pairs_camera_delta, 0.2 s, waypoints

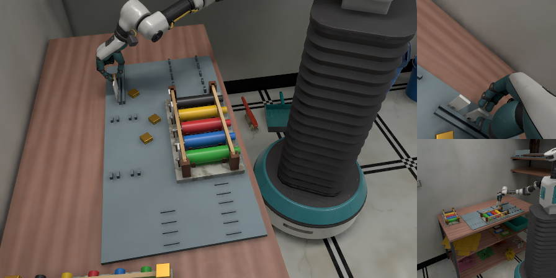R -317 -215 1177, 1 68 73, -98 15 -13, 14, tips 15 32 124, 24 61 125, 7 62 126, -10 40 66, -21 39 59. Base. Camera 1621, -1 -68 -73

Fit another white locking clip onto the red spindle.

position x=+0 y=+6 z=+3 rotation rx=+0.0 ry=-0.1 rz=+0.0 grip=-14 thumb thumb_x=+0 thumb_y=+7 thumb_z=+0 index index_x=+0 index_y=-8 index_z=+0 middle middle_x=+0 middle_y=-9 middle_z=+0 ring ring_x=+0 ring_y=+0 ring_z=+0 little little_x=-1 little_y=+0 little_z=+0 | base forward=+0 left=+1 turn_left=+0.0
